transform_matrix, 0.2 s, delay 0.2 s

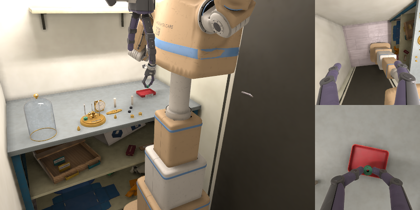R -118 -645 879, 7 -25 -97, -96 -27 0, 17, tips 0 -16 146, 0 17 146. L 332 307 1368, 0 0 -100, 0 -100 0, 126, tips 0 75 146, 0 -74 147. Base. Camera 568 880 1507, -41 -81 -43, -90 44 4
right matrix: 0.258 -0.964 0.069 -0.118 -0.932 -0.267 -0.245 -0.645 0.255 -0.001 -0.967 0.879; gripper: 0.017; thumb: 0.000 -0.016 0.146; index: 0.000 0.017 0.146
left matrix: 1.000 0.000 -0.002 0.332 0.000 -1.000 0.000 0.307 -0.002 0.000 -1.000 1.368; gripper: 0.126; thumb: 0.000 0.075 0.146; index: 0.000 -0.074 0.147
base: 0.000 0.000 0.000

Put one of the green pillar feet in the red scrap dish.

right matrix: 0.209 -0.976 0.055 -0.117 -0.944 -0.216 -0.247 -0.646 0.253 0.000 -0.967 0.825; gripper: 0.002; thumb: 0.000 -0.001 0.138; index: 0.000 -0.004 0.137
left matrix: 1.000 0.000 -0.002 0.332 0.000 -1.000 0.001 0.307 -0.002 -0.001 -1.000 1.368
base: 0.000 0.000 -0.001
